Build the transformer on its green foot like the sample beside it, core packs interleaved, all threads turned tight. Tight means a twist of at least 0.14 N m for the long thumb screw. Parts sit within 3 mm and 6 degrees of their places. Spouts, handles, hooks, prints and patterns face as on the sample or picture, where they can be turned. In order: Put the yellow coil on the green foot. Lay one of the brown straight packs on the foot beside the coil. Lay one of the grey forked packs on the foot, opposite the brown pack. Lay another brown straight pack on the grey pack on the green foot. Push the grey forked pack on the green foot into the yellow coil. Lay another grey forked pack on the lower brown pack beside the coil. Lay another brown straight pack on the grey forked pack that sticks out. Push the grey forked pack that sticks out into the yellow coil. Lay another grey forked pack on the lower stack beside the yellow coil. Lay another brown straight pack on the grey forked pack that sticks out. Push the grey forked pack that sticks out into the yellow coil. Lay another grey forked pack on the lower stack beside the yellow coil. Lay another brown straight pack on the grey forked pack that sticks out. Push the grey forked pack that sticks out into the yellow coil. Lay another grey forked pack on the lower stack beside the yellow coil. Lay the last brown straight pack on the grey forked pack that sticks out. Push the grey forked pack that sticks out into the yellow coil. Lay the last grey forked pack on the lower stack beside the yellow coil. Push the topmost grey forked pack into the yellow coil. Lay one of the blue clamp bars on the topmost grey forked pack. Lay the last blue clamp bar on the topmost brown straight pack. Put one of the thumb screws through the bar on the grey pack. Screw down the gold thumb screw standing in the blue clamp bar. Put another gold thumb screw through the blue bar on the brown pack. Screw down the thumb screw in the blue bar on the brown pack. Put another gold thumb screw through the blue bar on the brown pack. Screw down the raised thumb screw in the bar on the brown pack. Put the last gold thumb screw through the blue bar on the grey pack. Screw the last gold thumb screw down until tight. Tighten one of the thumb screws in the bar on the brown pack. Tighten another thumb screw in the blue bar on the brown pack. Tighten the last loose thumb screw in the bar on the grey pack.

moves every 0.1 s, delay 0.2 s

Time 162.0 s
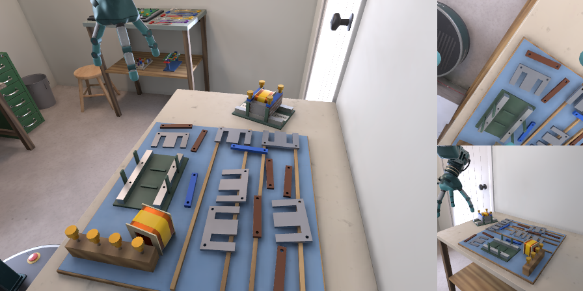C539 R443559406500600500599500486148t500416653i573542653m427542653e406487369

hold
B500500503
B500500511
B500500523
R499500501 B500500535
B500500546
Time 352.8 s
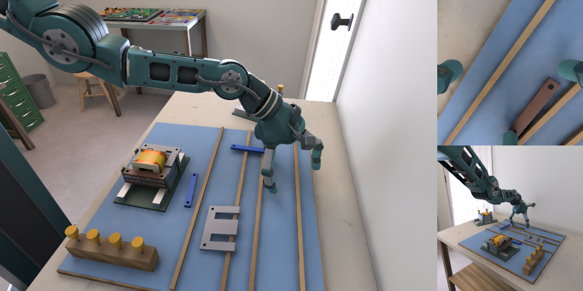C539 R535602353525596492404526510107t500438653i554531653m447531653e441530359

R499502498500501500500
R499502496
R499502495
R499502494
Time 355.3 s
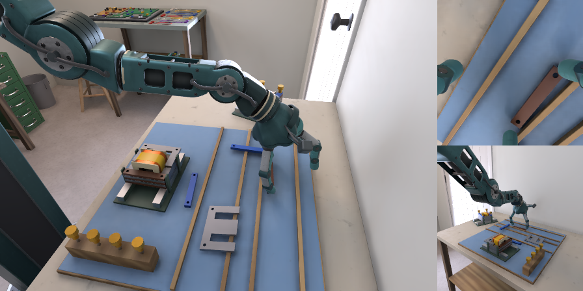C539 R534601354526597497404526512107t500438653i554531653m447530653e439532358

R500503500t500503500i498499500m502499500
R500502500t500508500i493496500m506496500
R500502500t500512500i490494500m509495500
Ri490494500m510494500
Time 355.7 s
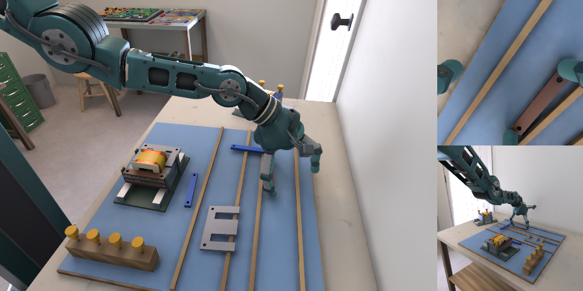C539 R535604354526596496404526511106t500439653i554531653m447530653e441530358

Rt500506500i490494500m510494500
Rt500503500i499500500m500500499
Rt500504500m499500500
Rt500505500
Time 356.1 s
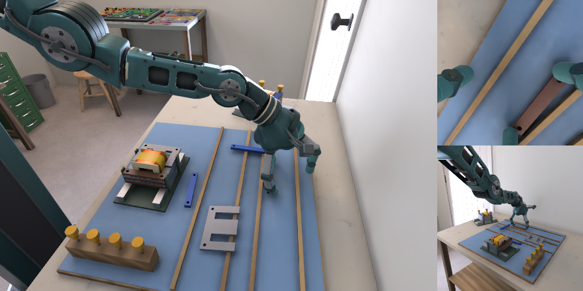C539 R535604354526596497404526511092t500450653i549529652m452528653e442529358

Rt500501499i498499500m503498500
Rt500507498i488493499m512493499
Rt500514497i477487497m523487497
R500501500t500522494i467481492m533481492
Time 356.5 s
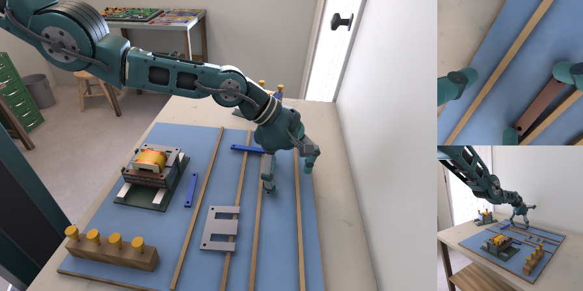C539 R535604354526596496404526511089t500455653i549529652m451528652e442529358

R500499500
R500496500t500508497
R500492500t500501500
R500489500500500500500t500499501
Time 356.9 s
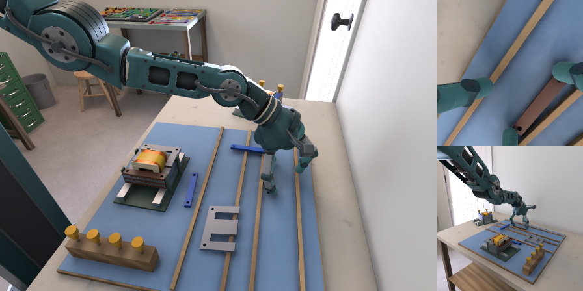C539 R535604354526597496404526511075t500474647i549528652m452528652e441529358

R499489500
R499490500
R500494500
R501497500
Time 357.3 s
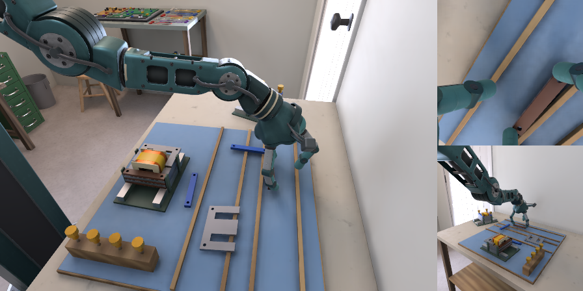C539 R535600354526597496404526512075t500475647i549528652m452528652e440531358

hold
hold
hold
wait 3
R500498500
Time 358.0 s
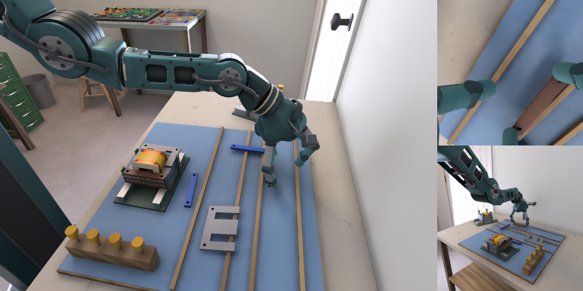C539 R535598354526597496404526511075t500475647i549528652m452528652e439532358

R500494500e500495500
R499486500e500486500
R499478500e500479500
R499472500e499478500
R500472500e499479500
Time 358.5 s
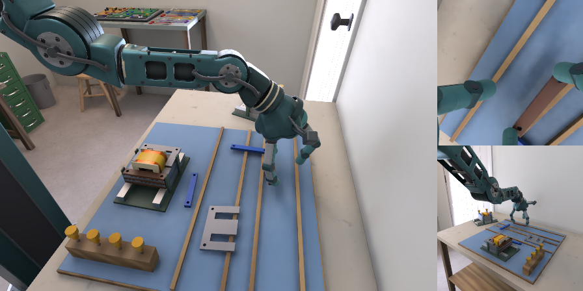C539 R535596354526597496404526512075t500475647i549528652m452528652e439530358

R500476500e500479500
R500479500e500478500
R500480500e500478500
R500483500e502477500
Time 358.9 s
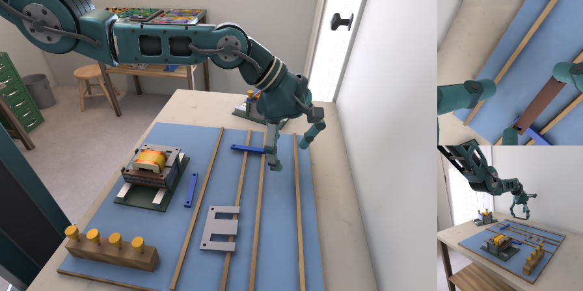C539 R535585354526597496404526511075t500475647i549528652m452528652e438521358

Re502483500
hold
hold
hold
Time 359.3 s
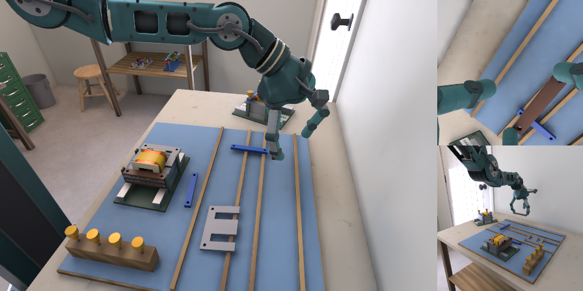C539 R535578354526597496404526511075t500475647i549528652m452528652e439512358

hold
R501499507500503500500
R501499514500507499500
R500499519500513497500
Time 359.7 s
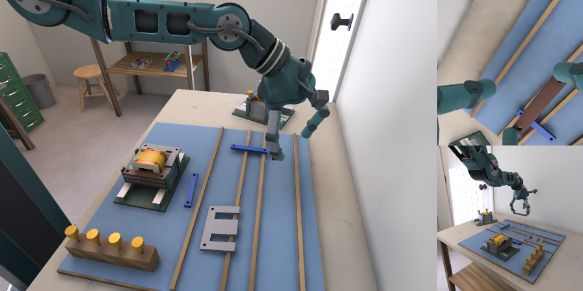C539 R535579354526597496404526511075t500475647i549528652m452528652e439512358

R497501519501519496500
R494501518502525494500
R490500517503530492500
R482500517504536491500
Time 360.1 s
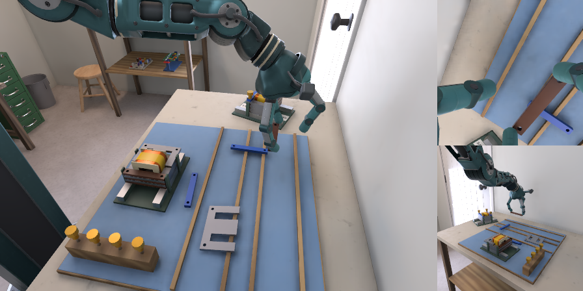C539 R535579360528596492408529528075t500475647i549528652m452528652e439512364

R476500517506540490500
R471501515509542489500
R468501513511542490500
R469502511513542491500
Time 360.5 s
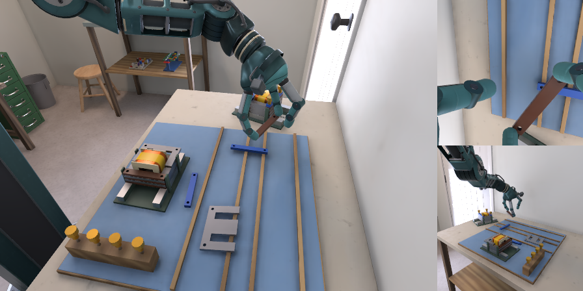C539 R529579367533593483436536568075t500475647i549528652m452528652e437513373

R471502511514542491500
R474502510516541492500
R477502510518541494500
R481501509520540496500
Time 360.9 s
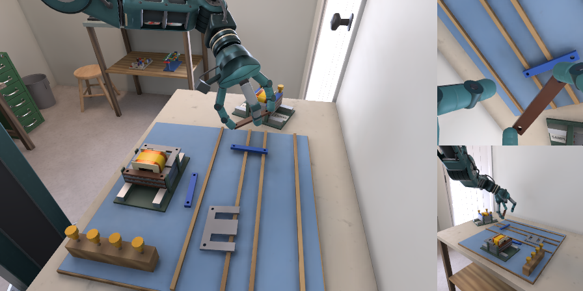C539 R518579371536591478484529594075t500475647i549528652m452528652e435512380

R483501508521540497500
R486502508522540499500
R488502508523540500500
R489502508523539502500
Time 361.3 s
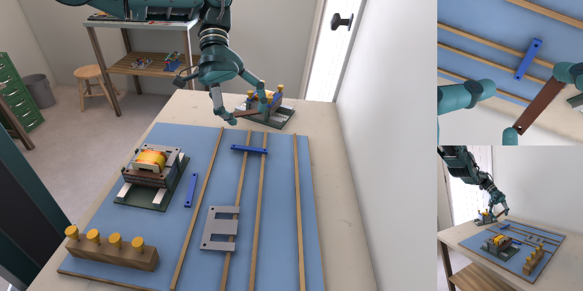C539 R508580376532593482547501588075t500475647i549528652m452528652e437510380

R491502508523539503500
R493501508522539504500
R494502508522539505500
R495502508522539506500
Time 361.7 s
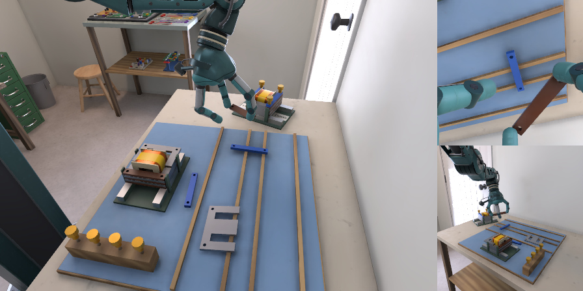C539 R503581379526596494583481553075t500475647i549528652m452528652e441507374

R496503507521539506500
R494503506520539507500
R491503505519539508500
R482503503518540510500
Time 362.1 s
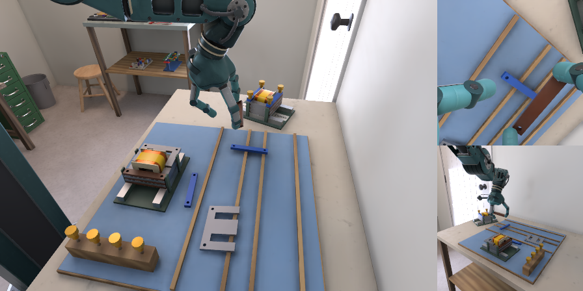C539 R501582383520597512597482487075t500475647i549528652m452528652e442508366

R473504501516540511500
R466505498513540513500
R463504496511540515500
R461505494508540517500
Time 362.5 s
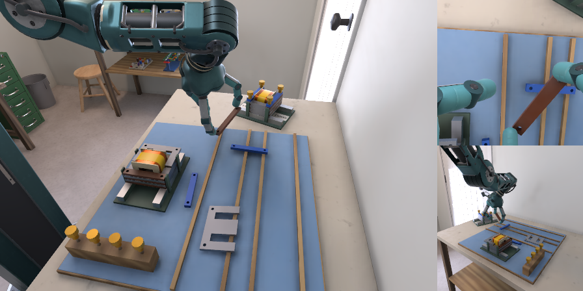C539 R494584385518595525575504434075t500475647i549528652m452528652e431519359

R460506492505540519500
R459507489502540519500
R460508485500537517500
R469508483499527511500
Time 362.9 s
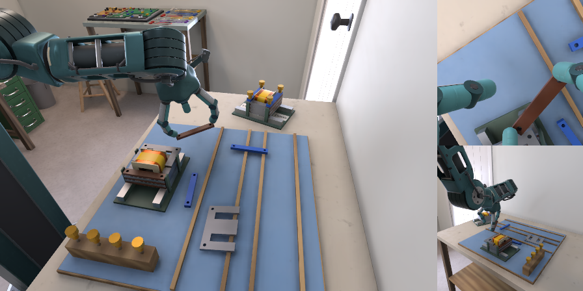C539 R478586383511595528524525406075t500475647i549528652m452528652e410532356

R481507483499516505500
R492504489499507502500
hold
hold
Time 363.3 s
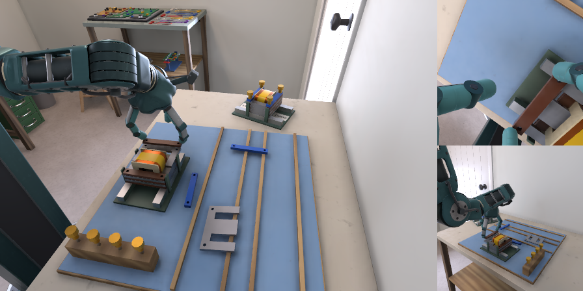C539 R465589378505597525483526405075t500475647i549528652m452528652e393537356

R500500501
hold
R499500500
hold
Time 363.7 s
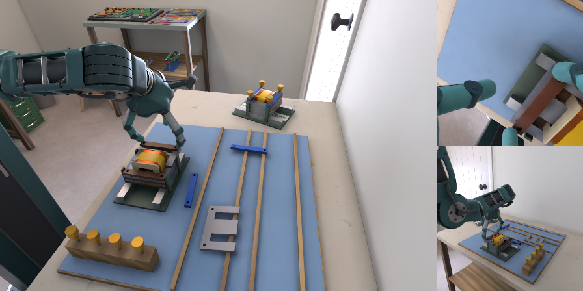C539 R464590376505597524479525406075t500475647i549528652m452528652e392537356

hold
R500501499500503500500
R499502498500506500500
R499502496500505500500
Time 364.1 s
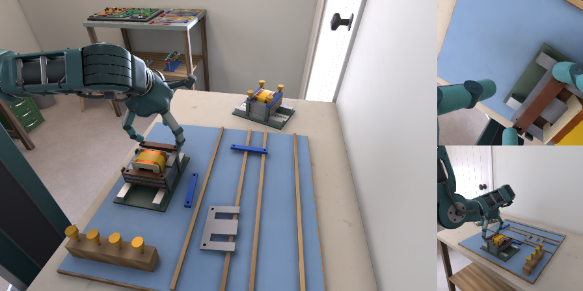C539 R464590376505597524479525405075t500475647i549528652m452528652e392537356

R499502495
R500501496
R501501498
R501500498500497500500
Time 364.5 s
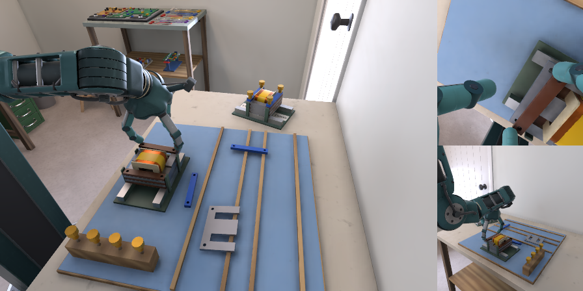C539 R464590374507597524473525407075t500475647i549528652m452528652e390537356

R499500498500494500500
R498499498
R498500498
hold
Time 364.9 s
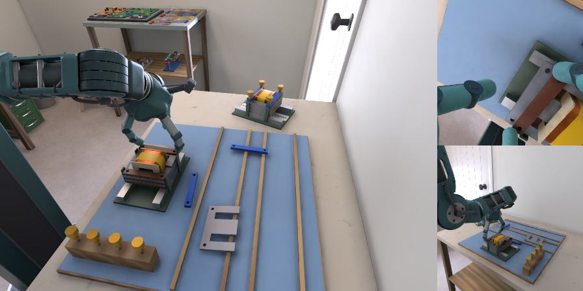C539 R464591373506597524476525406075t500475647i549528652m452528652e392537355

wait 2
Rt500498501i469482493m531482493
Rt500488503i479488497m520488497
R500500500t500473505i495497500m505497500
Rt500469504i502501500m497502500
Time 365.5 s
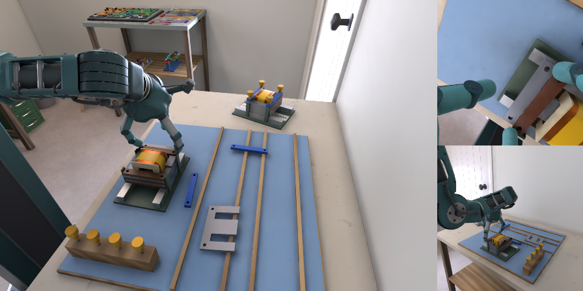C539 R463591373505597525478525406075t500475648i549528652m452528652e392537355

Rt500477502i503502500m496502500
hold
hold
hold
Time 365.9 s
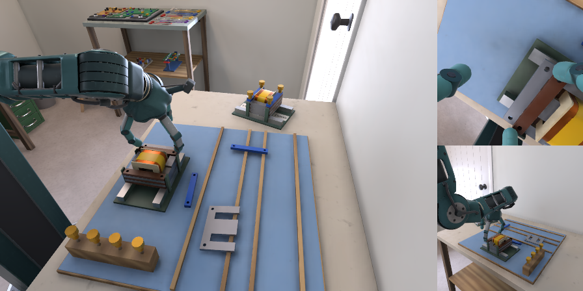C539 R463591373505597525478525406098t500444653i550529652m450529652e392537355

hold
hold
R500494502492500501500t500496500i503502500m497502500
R501489503484500503500t500491500i507504500m493504500
R501490502475500505500
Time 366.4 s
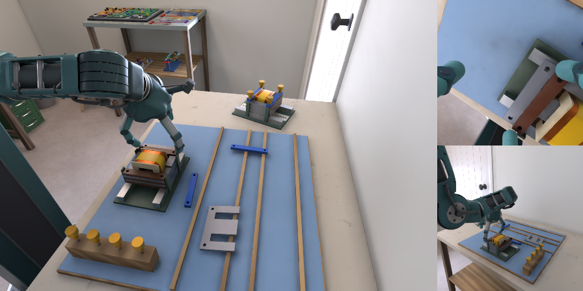C539 R463591373505597524478524405103t500440653i552530652m448530652e392537355

R500494497470500507500
R498499490467500508500
R497504482468500507500
R495506474476500505500
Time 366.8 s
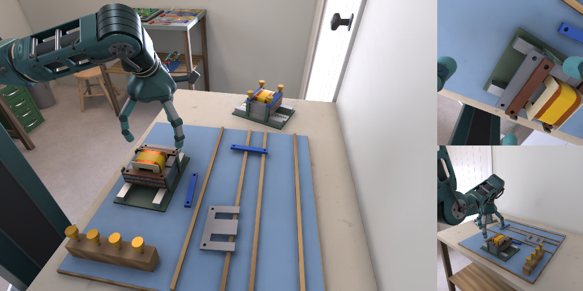C539 R463587372497599487478487403119t500432653i559534653m442534652e395537358

R494505469487500503500
R494503474495500501500
R495501482
R497500487
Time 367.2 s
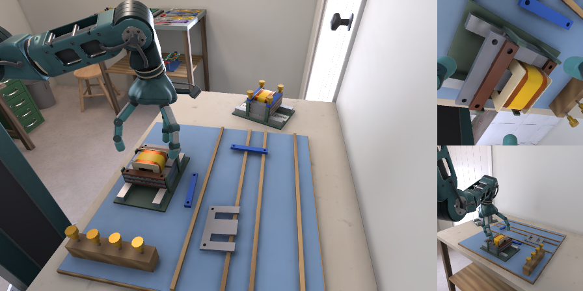C539 R461589360490591460480458411119t500432653i559534652m441534652e398536361

R497501488t500501500
R498501489
R498500491
R499500492
